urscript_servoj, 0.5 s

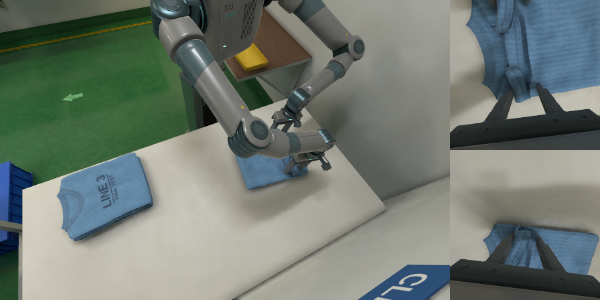R joints 73 8 -106 74 78 -74 96, 600 -10 41, -4 -10 -99, -42 -90 11, 62. L joints 60 31 -99 117 58 -76 66, 410 77 42, -5 -10 -99, -41 -90 11, 62. Torso joints 855. Base. Camera 664 -541 921, -35 34 -87, 64 76 5
servoj([1.2684, 0.1374, -1.8545, 1.2962, 1.3551, -1.2922, 1.6748]) # right
rq_move(131) # right
servoj([1.0425, 0.5393, -1.7342, 2.0456, 1.0091, -1.3178, 1.1539]) # left
rq_move(132) # left
set_torso([0.855])
set_base([0.000, 0.000, 0.0000])

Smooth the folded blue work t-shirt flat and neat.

servoj([1.2406, 0.0955, -1.8295, 1.2191, 1.3410, -1.1960, 1.6419]) # right
servoj([1.0596, 0.5662, -1.7683, 2.0287, 0.9639, -1.3666, 1.1410]) # left
set_base([0.000, 0.000, 0.0001])
